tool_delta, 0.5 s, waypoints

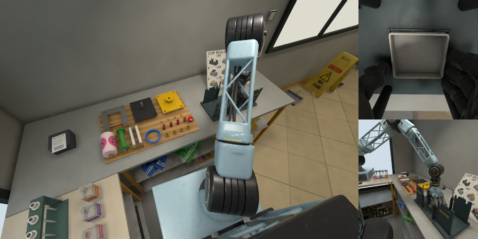R 399 841 790, 0 100 0, 93 0 38, 101, tips 0 -63 176, 30 60 178, 0 61 178, -30 57 178. Base. Head -19 53. Camera 888, 0 80 60, 100 0 0

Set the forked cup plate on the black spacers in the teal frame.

R500500490500500500498t500501500i500499500m500499500r500503500
